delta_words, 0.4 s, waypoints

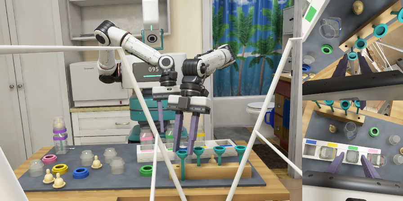R 64 310 1052, 2 94 -34, -100 0 -6, 63. L 83 314 834, -19 94 -29, 84 0 -54, 36. Base. Camera 1285, -1 18 98, 100 5 0

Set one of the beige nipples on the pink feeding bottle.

R left 37 up 48 near 16 tipaway 0 close 17 L left 1 up 25 away 1 close 2
